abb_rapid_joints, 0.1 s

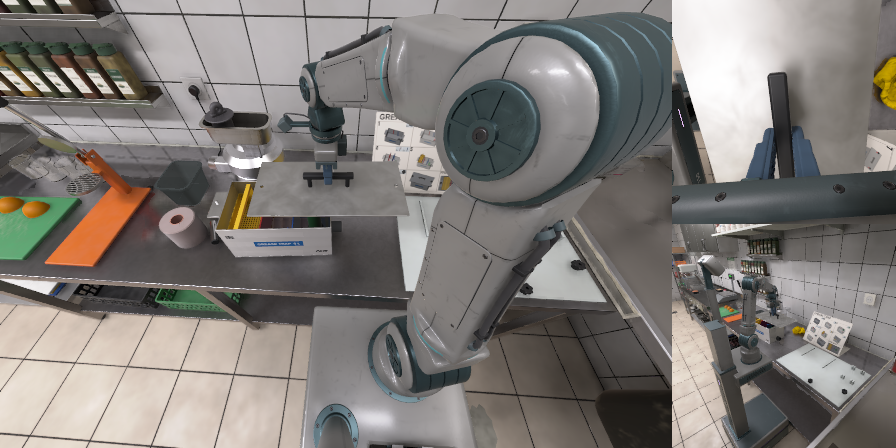R joints -13 8 16 106 -4 66 -62, 442 197 296, 2 -1 -100, 100 5 2, 16. Torso joints 527. Base. Head 3 54. Camera -2 154 706, 58 3 -81, 5 -100 0
MoveAbsJ [-13.0,8.2,16.4,105.7,-3.5,65.8,-62.3], vmax, fine, tool0;
g_MoveTo 15.8;
Set_torso [527.2];
Set_base [0.0,0.0,0.0];
Set_head [2.9,54.3];

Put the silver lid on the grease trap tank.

MoveAbsJ [-17.4,12.7,18.7,100.0,-4.9,67.2,-56.4], vmax, fine, tool0;
g_MoveTo 0.0;
Set_base [-0.1,0.0,0.0];
